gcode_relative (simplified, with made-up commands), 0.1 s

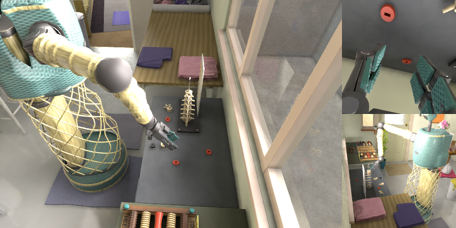R 623 -480 139, 61 -21 -76, 32 95 0, 53. Base. Camera 462 -1223 1171, 13 68 -72, 98 -19 0

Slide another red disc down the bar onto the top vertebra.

G91 G1 X-4.7 Y-10.1 Z-16.4 A0.1 B0.1 C-0.2 S53.0
